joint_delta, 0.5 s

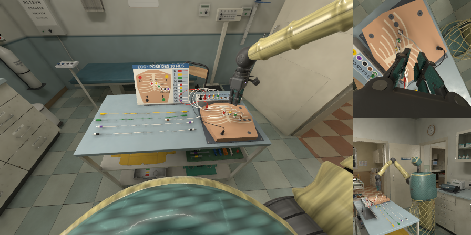R joints 158 34 3 115 -47 -57 -13, 614 -415 1025, -10 -8 -99, -58 81 -1, 21. Torso joints 607. Base. Head -8 47. Camera 129 -10 1455, 68 -9 -73, -14 -99 0

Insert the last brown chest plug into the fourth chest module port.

R402386529407714382736500 B500500500
